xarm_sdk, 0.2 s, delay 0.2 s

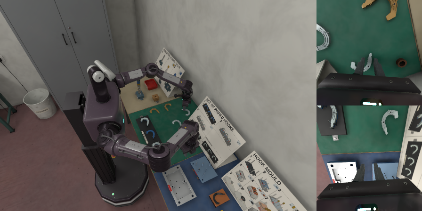R 525 -221 123, 0 0 -100, 95 30 0, 26. L 632 244 30, 0 0 -100, 29 96 0, 26. Base. Camera 248 -741 1207, 10 66 -74, 99 -16 0
right.set_servo_cartesian([525.1, -220.8, 123.0, -180.0, 0.0, 107.4])
right.set_gripper_position(204)
left.set_servo_cartesian([631.7, 244.4, 30.3, -180.0, -0.2, 163.1])
left.set_gripper_position(202)
base.move(0.0, 0.0, 0.0)

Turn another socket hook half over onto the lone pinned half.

right.set_servo_cartesian([525.1, -220.8, 122.8, -180.0, -0.1, 107.4])
left.set_servo_cartesian([631.9, 244.5, 13.8, -180.0, 0.1, 163.5])
base.move(-0.2, 0.2, 0.0)
